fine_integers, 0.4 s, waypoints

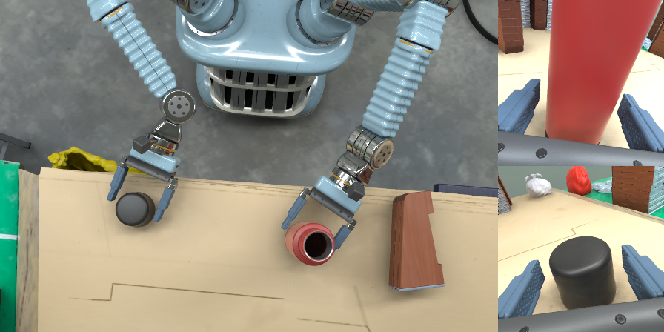R 621 -236 48, 93 -32 -18, -32 -95 0, 94. L 658 122 59, 86 -48 -14, -49 -87 0, 94. Camera 632 -3 1139, -10 -1 -99, -8 100 0
62066,-23606,4764,22323,-3754,18639,9400,65772,12197,5937,20846,-5407,18052,9400

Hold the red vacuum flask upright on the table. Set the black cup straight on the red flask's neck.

65005,-24808,4071,22293,-3760,18676,9400,68577,10621,5366,20830,-5388,18080,9400
